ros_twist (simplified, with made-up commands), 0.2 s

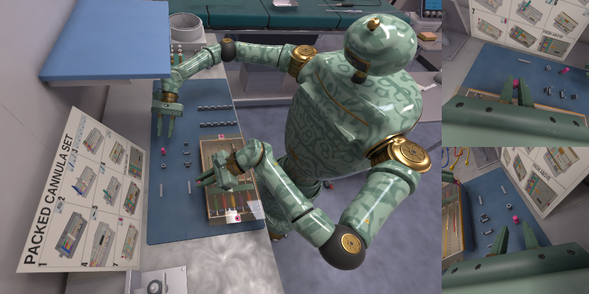R 669 -197 81, 35 68 -64, 89 -45 0, 30. L 607 52 110, 76 -13 -64, -17 -99 0, 11. Base. Camera 698 327 727, -27 -51 -82, -93 36 9

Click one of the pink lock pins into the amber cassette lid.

right_twist: {linear: {x: 0.000, y: 0.000, z: 0.000}, angular: {x: 0.00, y: 0.00, z: 0.00}}
right_gripper: {position: 0.030}
left_twist: {linear: {x: -0.121, y: 0.188, z: 0.000}, angular: {x: 0.01, y: -0.01, z: 0.03}}
left_gripper: {position: 0.000}
cmd_vel: {linear: {x: 0.000, y: 0.000}, angular: {z: 0.00}}
